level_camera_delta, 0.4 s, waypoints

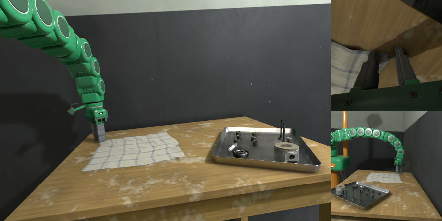R -298 223 769, 2 100 -3, -69 4 72, 30. Camera 985, -1 16 99, 100 8 0

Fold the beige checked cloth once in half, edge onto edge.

R503500498500500500485
